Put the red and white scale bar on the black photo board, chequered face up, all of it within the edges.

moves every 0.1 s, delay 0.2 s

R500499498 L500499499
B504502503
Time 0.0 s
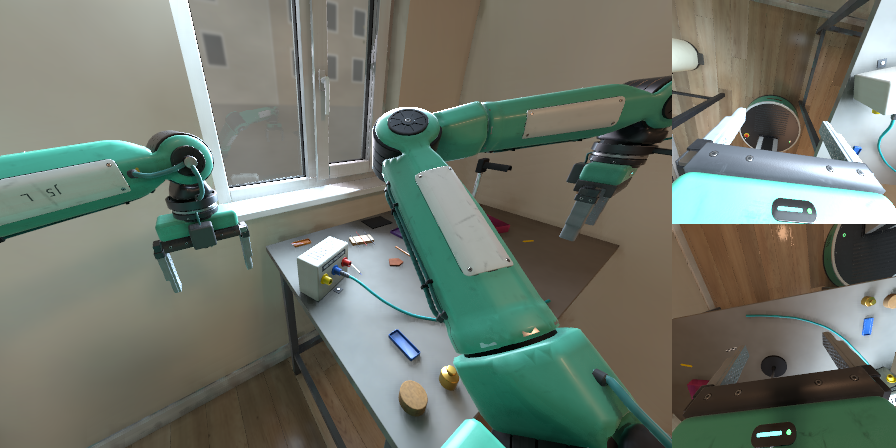C527 R621549344500600501415500447110e531510343 L447569331500600499585500553110e385524262

B515509509
R497498500 L497500499 B528517517
B539523524
B545527529
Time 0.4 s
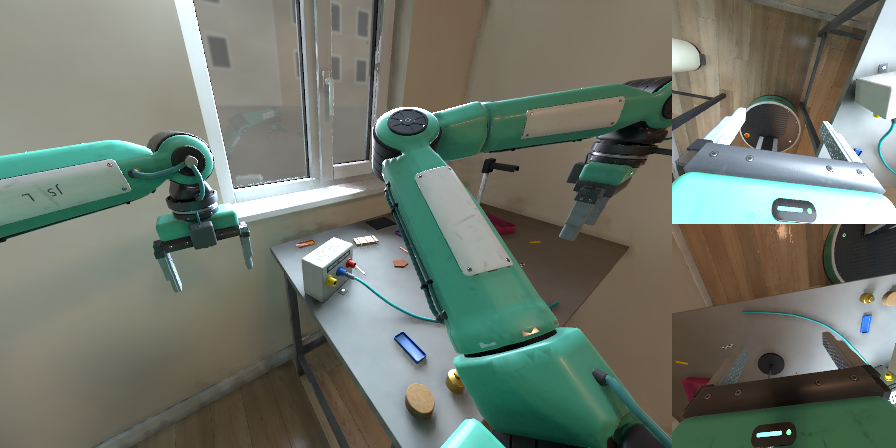C526 R621550344499600501415499447110e531511343 L446568331499600500585501553110e385524262

B545528529
B541526526
B532520520
B520512513
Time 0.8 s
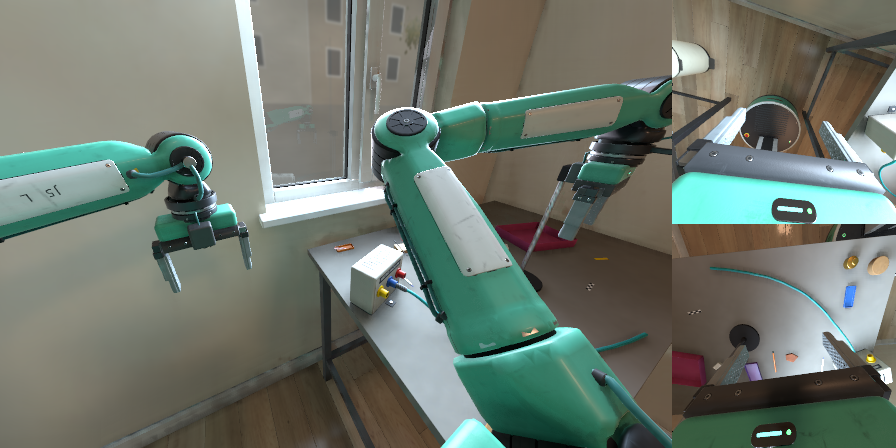C527 R621549344500600500415500447110e535510341 L446569331500600499585500553110e388524261

B510504507
B510498507
B519495512
B531494519
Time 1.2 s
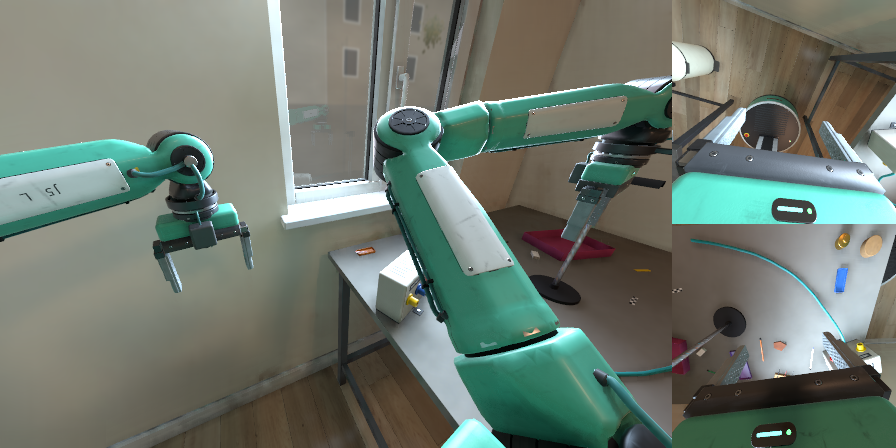C526 R622549344500600501415500447110e532510342 L447568331500600500585500553110e386524261

B541492524
B548491528
B552490531
B552490532
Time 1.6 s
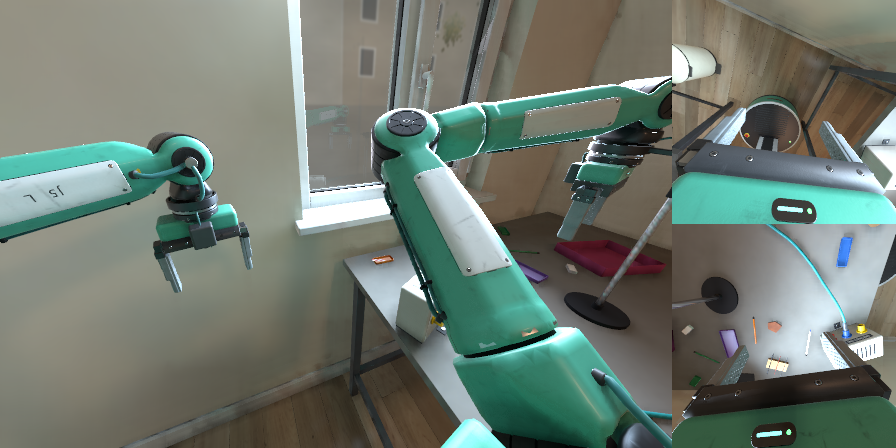C526 R621549345500600500415500447110e533511340 L446569331500600499585500553110e387525261

B550491530
B544492527
B536493522
B526494516
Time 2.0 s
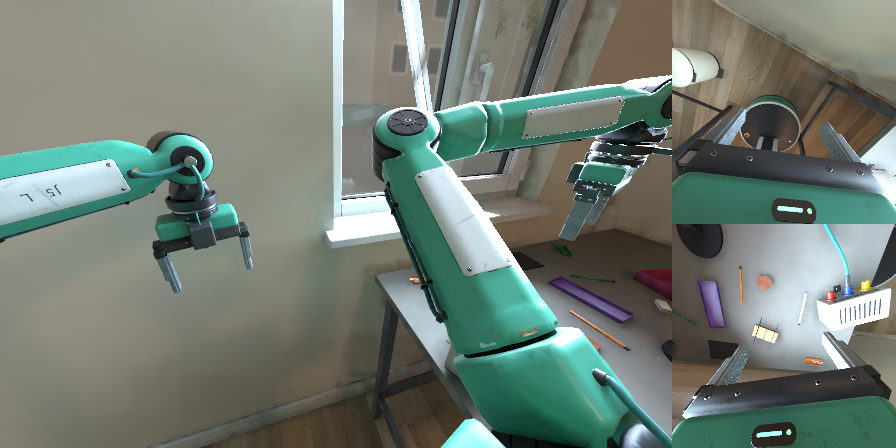C527 R621549344500600500415500447110e533510340 L446569331500600499585500553110e386524260

B514497509
hold
hold
hold
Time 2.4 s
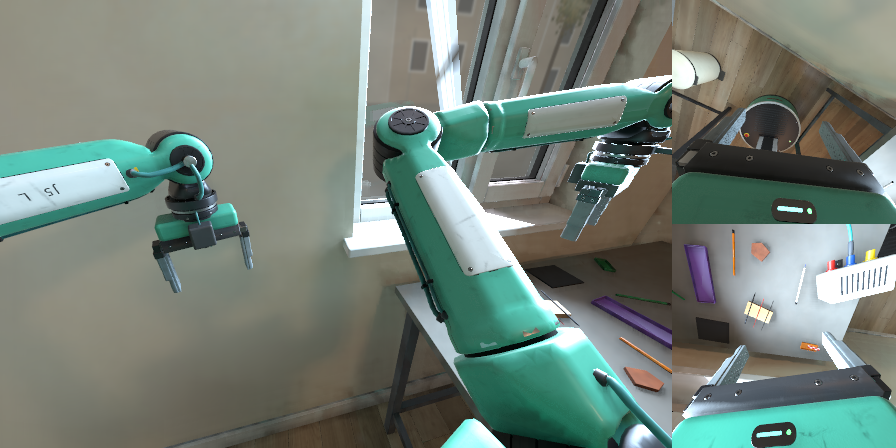C527 R621549344500600500415500447110e531510341 L447569330500600499585500553110e385524260

hold
L499501501
hold
hold
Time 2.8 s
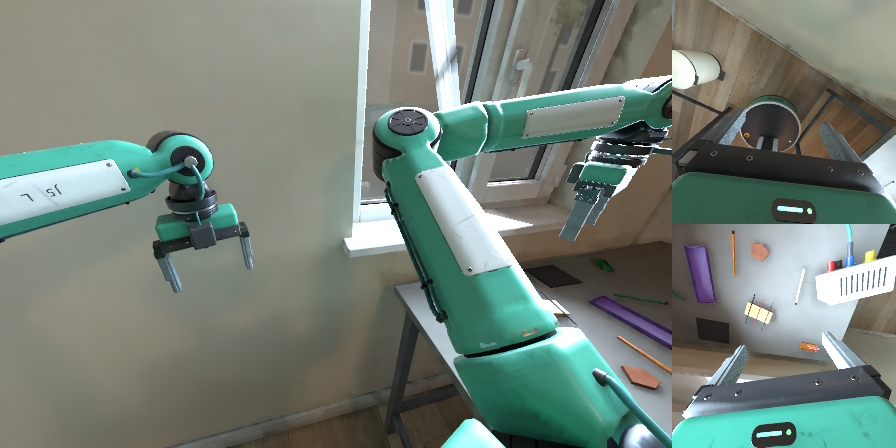C527 R621549344500600500415500447110e531510343 L446569331500600499585500553110e385524261

R491507503501495501496 L500499498
R481516509501488502489
R473524514501483503500
R468529516502480503493
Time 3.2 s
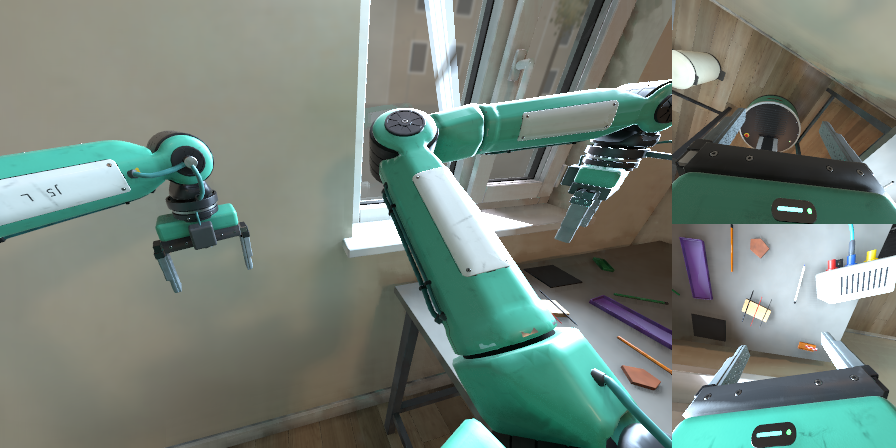C526 R618552346498600501418499443099e529511343 L447569331500600499585500553110e385524262

R466531516502479504500
R466531516502479504493
R466532516502478504500
R466532516502478504493e478507493
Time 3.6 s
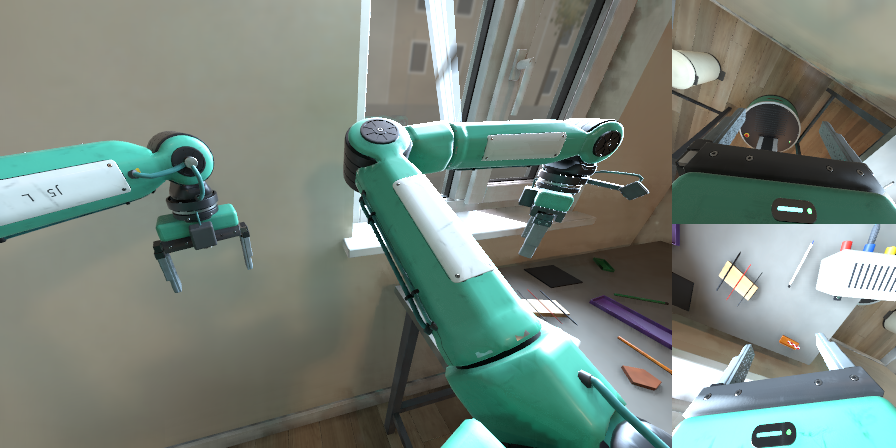C527 R605565353493600502439497421085e519514341 L447569331500600499585500553110e385524262

R467532516502479504500e480507493
R468532515502479504493e482509495
R468533515502479504500e483511497
R469535515502479504493e485512498
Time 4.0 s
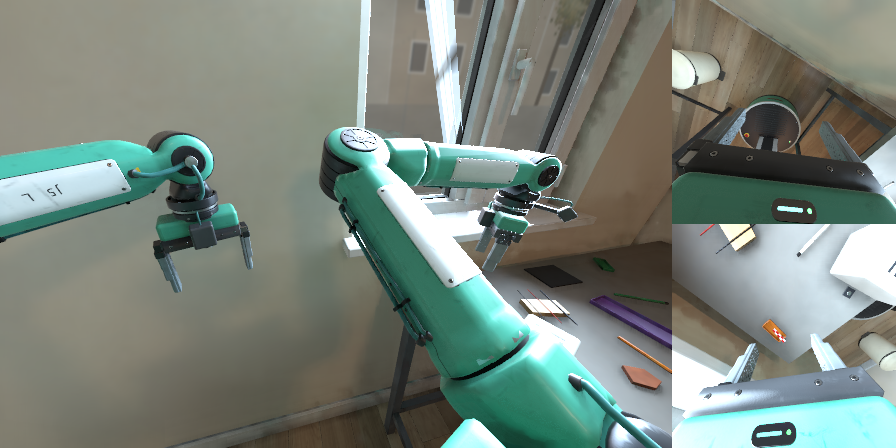C527 R590579361487599501468497405071e510517338 L447569331500600499585500553110e385524262

R470536514502478504500
R473536512502479503496
R480530508502483503500
R489523504502488502500
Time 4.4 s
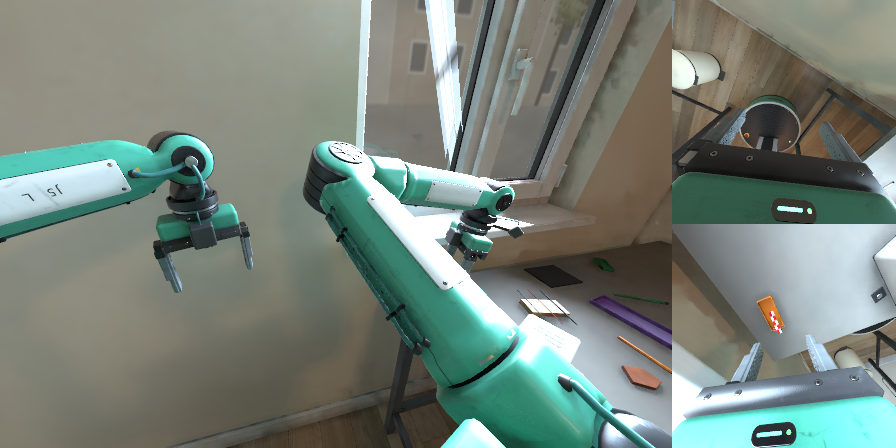C527 R577595368482598498501498400060e504522337 L447569331500600499585500553110e385524262

R496512501501494501500
hold
hold
hold
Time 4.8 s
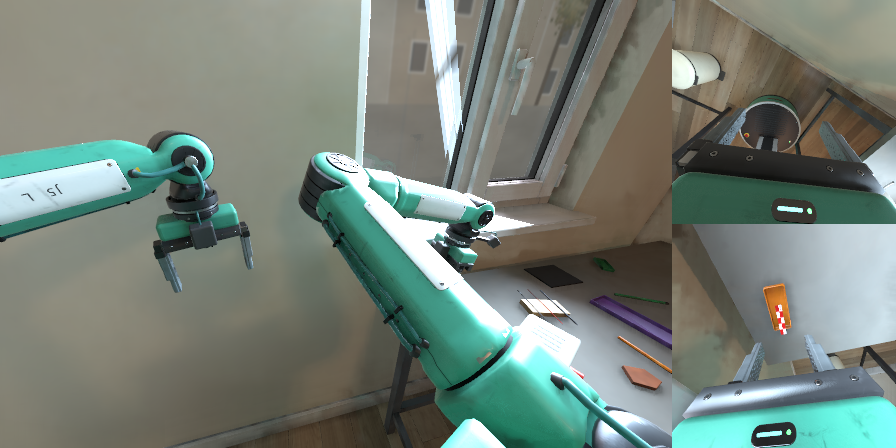C527 R573604370480598496516500401060e502526338 L447569331500600499585500553110e385524261

R500499499
hold
R500498498
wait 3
R497507499501500500468
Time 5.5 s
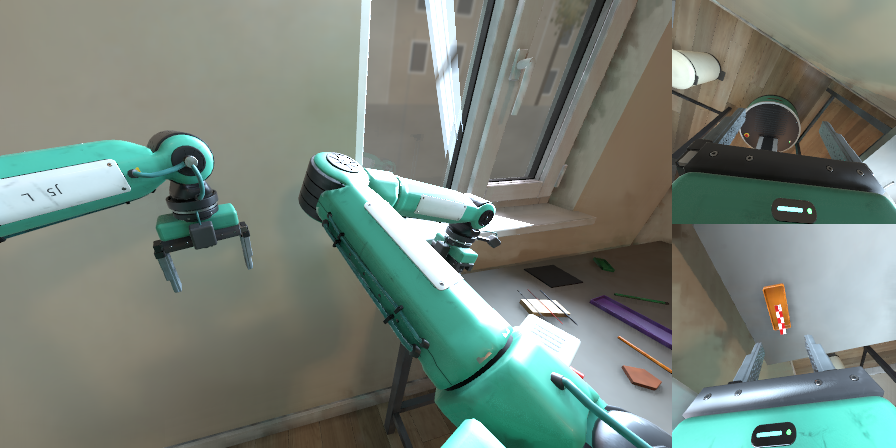C527 R573604369480598497516500401060e502526338 L447569331500600499585500553110e385524262

R494515499501500501464
R494518498
R496516498
R497511498500499500500
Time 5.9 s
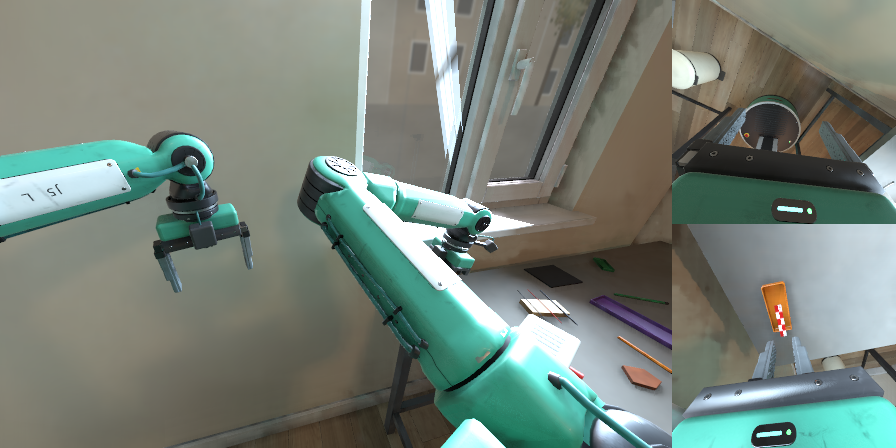C527 R571608370479598497516501401024e501528338 L447569331500600499585500553110e385524262

R498506498
R499502499
R500500499
hold
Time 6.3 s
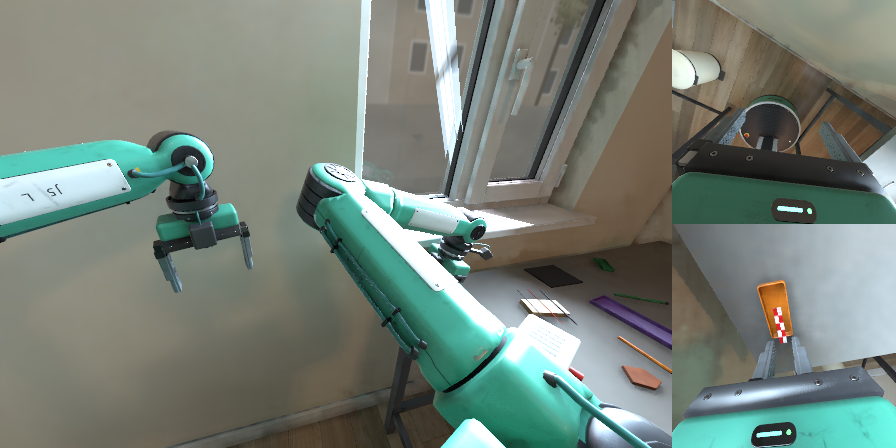C527 R570613369479598497517500401024e500531339 L447569331500600499585500553110e385524262

R500499498500500500476
hold
R500498499
hold
hold
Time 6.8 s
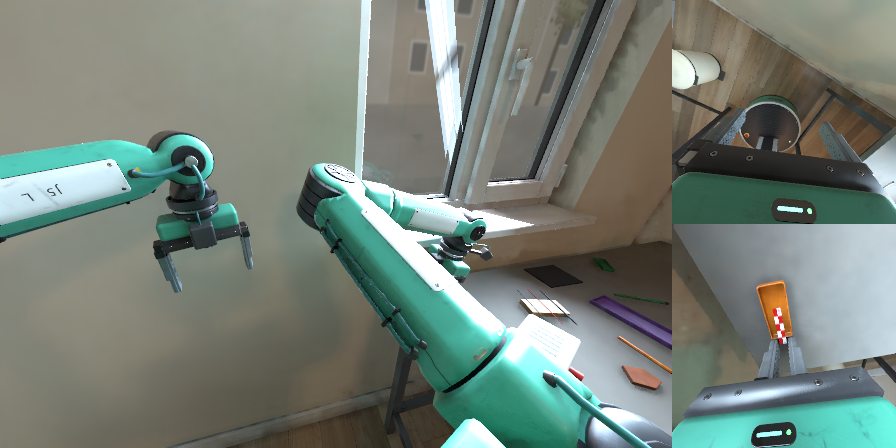C527 R570613369479598497517500401009e500531339 L447569331500600499585500553110e385524262

R500499499
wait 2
R500491499
R501483499500500499500
R506476500
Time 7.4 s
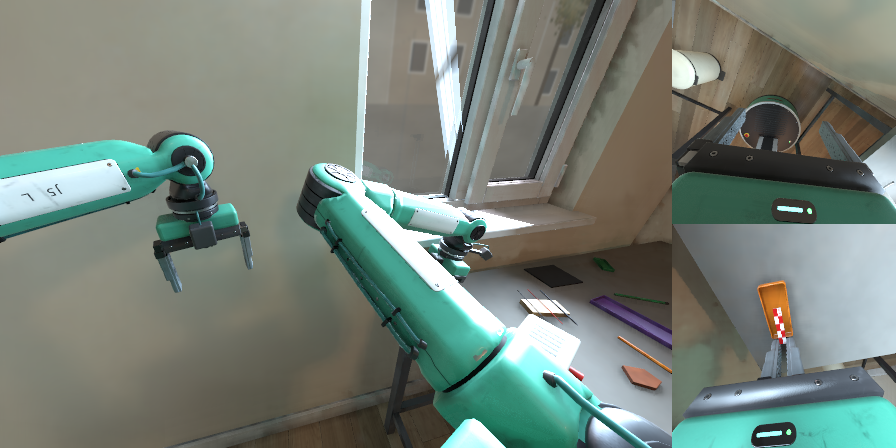C527 R570613369479598497517500401009e500531339 L447569331500600499585500553110e385524262

R514472502e509485500
R529474505500501499500e522486508
R542481507
R548487508500500499500
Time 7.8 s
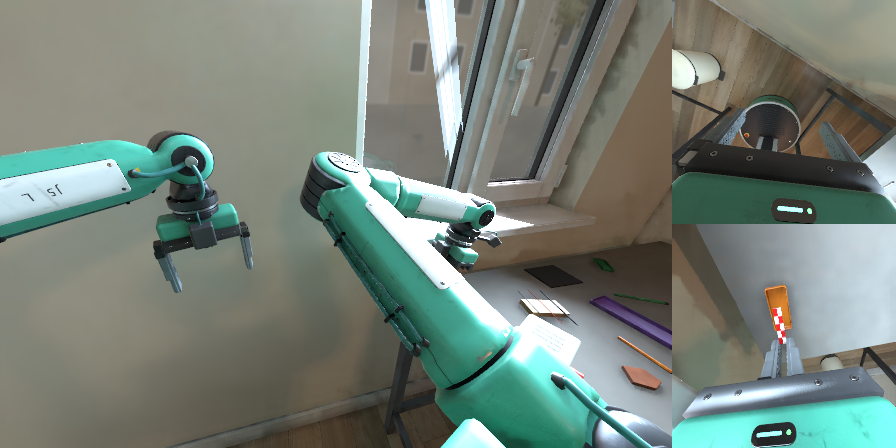C527 R575602370480598497517500401009e502526338 L447569331500600499585500553110e385524262

R549491508501500498500
R550494508501500498500
R550495508501500498500
R550497508
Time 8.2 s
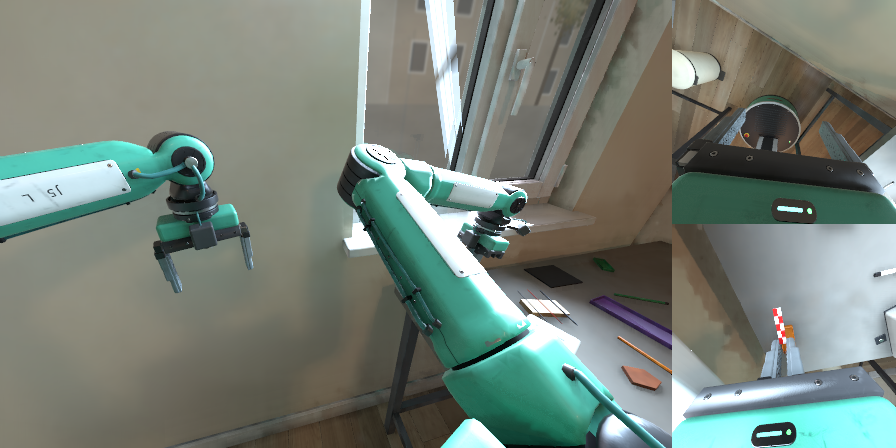C527 R595598374482598497516500401009e518524346 L447569331500600499585500553110e385524261

R549498508501500498500
R549498508
R549498508501500498500
R550499508
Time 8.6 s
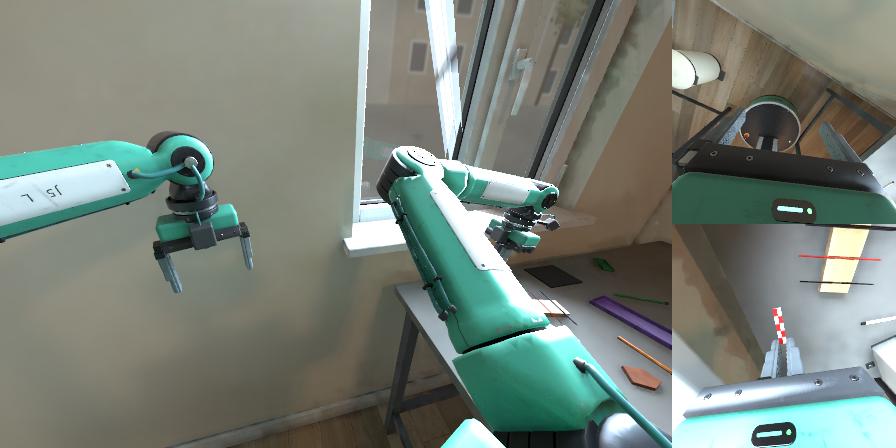C527 R617597378484599497516500401009e537526352 L447569331500600499585500553110e385524261

R549500508500500498500
R549501508
R549502508501500498500
R549503507
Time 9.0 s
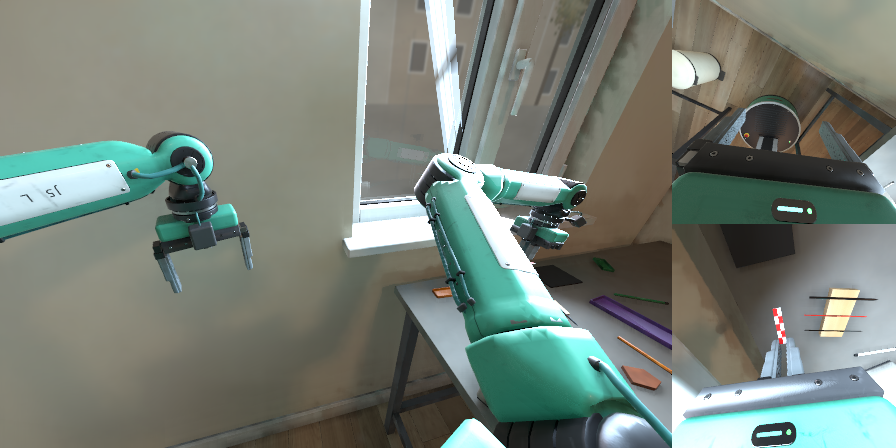C527 R639597383486599497516499401009e558529355 L446569331500600499585500553110e385524261

R549506507501501498500
R547512508
R540518507501500498500
R526522504
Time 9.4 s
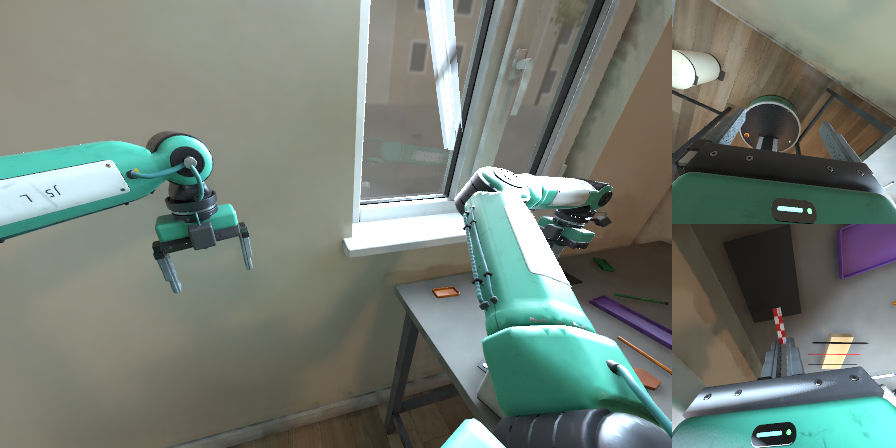C527 R660600387487599497516499401009e580536353 L446569331500600499585500553110e385524261

R510521501
R501512500
hold
hold
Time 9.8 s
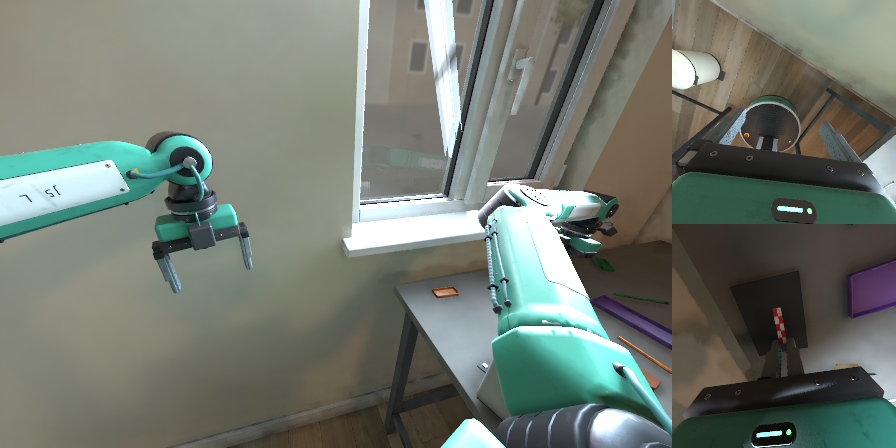C527 R670609388489599498516499401009e593543350 L446569331500600499585500553110e384524261

hold
R500499499
hold
R499502501
R497507504501500500500
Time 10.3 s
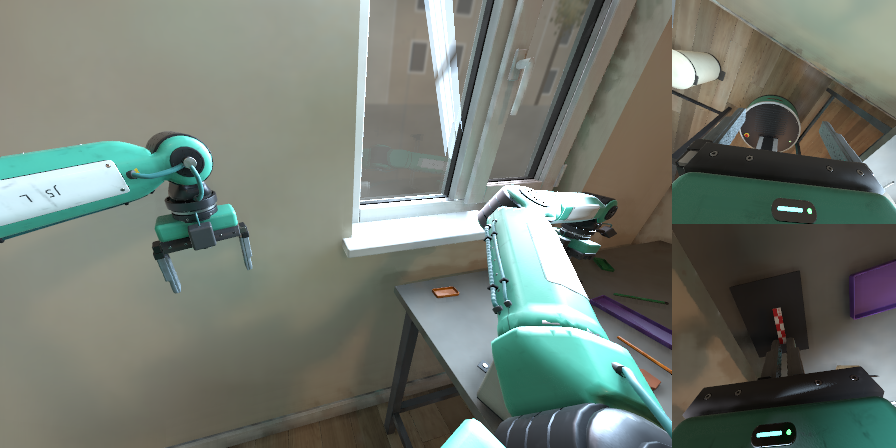C527 R670610389489599498516500401009e593544350 L446569331500600499585500553110e384524261

R497509504
R498507502
R499503500
hold
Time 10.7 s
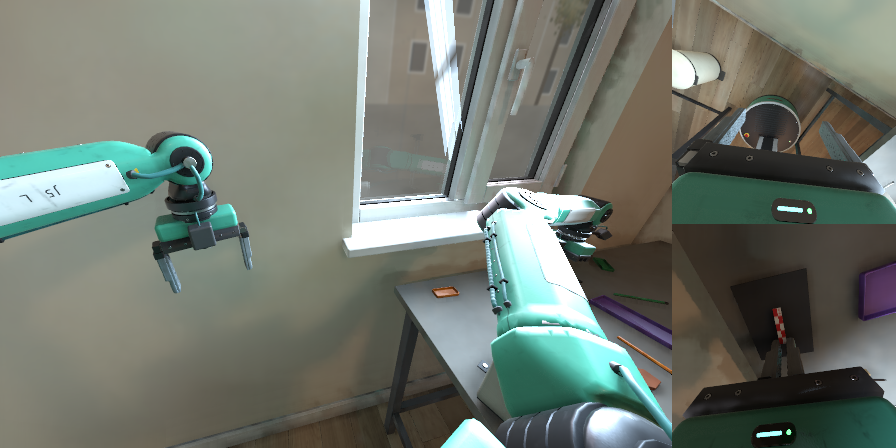C527 R669613390489599498516500401009e593546351 L446569331500600499585500553110e384524261

hold
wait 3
R499498498
hold
hold
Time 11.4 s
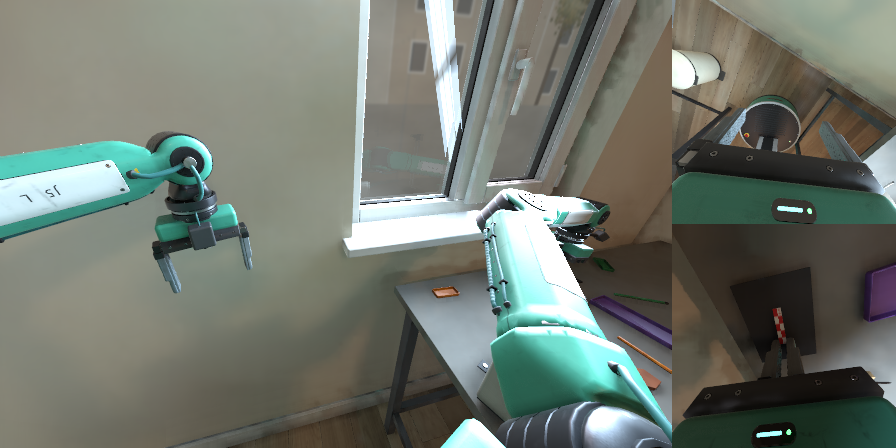C527 R669614391489599498516500401009e593546351 L446569331500600499585500553110e384524261

hold
R500499499500500500519
hold
hold
hold
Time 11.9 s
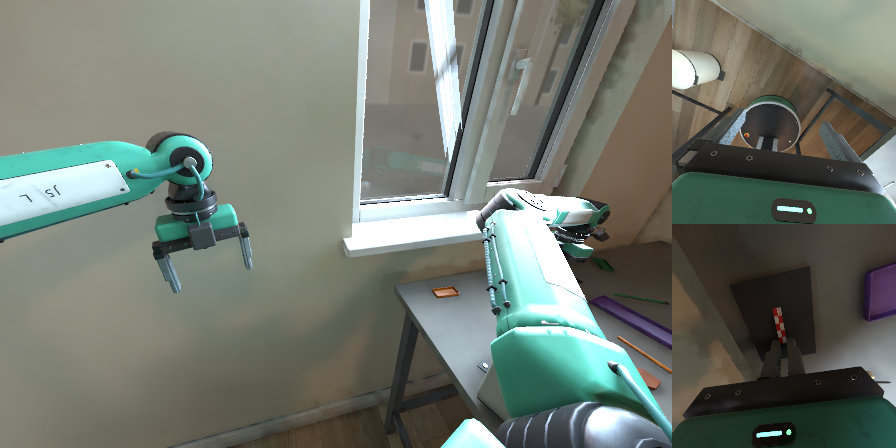C527 R669614391489599498516500401021e593546351 L446569331500600499585500553110e384524261

R499492499500500500527
R499482499
R499469499500500500534
R499456499
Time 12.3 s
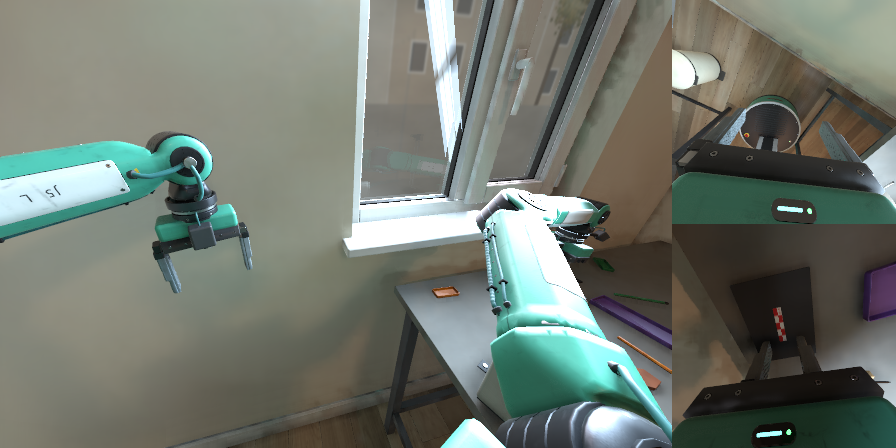C527 R669613391489599498516500401049e593546351 L446569331500600499585500553110e384524261

R499452499500500500534
R499456498
R500470498
R500486499
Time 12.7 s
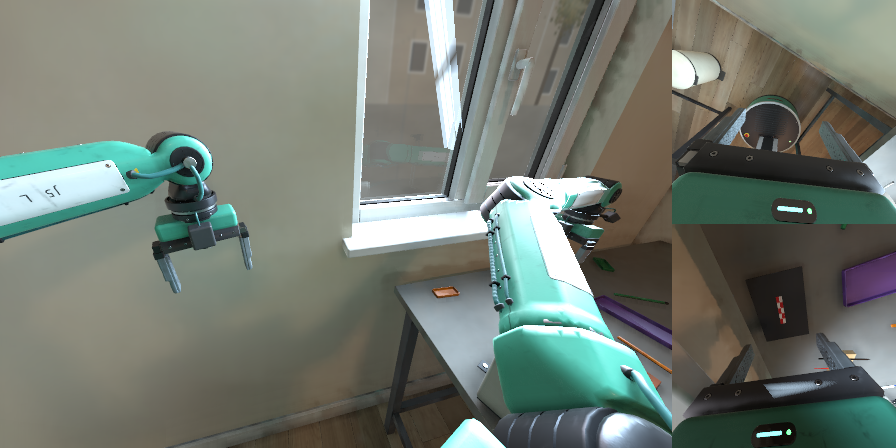C527 R669596391489599498516500401103e593538349 L446569331500600499585500553110e384524261

hold
hold
hold
hold
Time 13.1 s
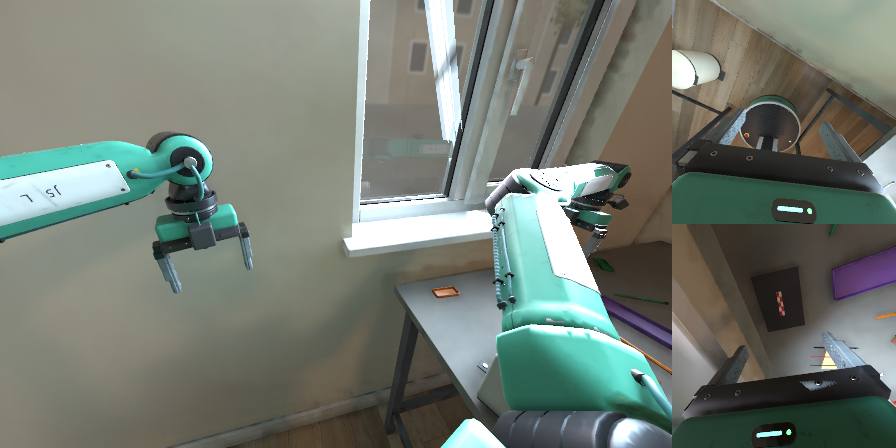C527 R669589391489599498516500401110e593535348 L446569331500600499585500553110e384524261

hold
hold
hold
hold
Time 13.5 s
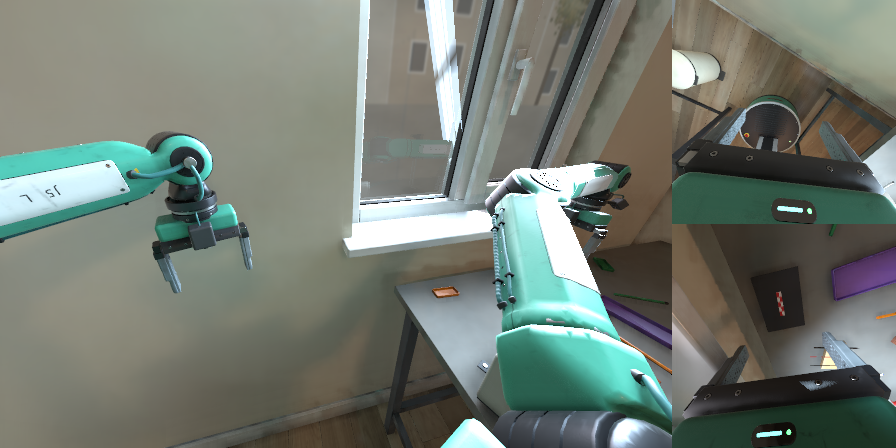C527 R669589391489599498516500401110e593535348 L446569331500600499585500553110e384524261

hold
hold
hold
hold
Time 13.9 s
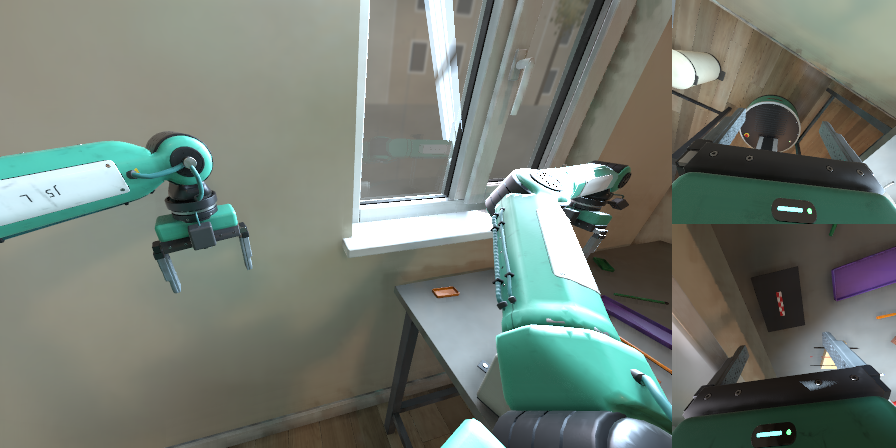C527 R669589391489599498516500401110e593535348 L446569331500600499585500553110e384524261

done
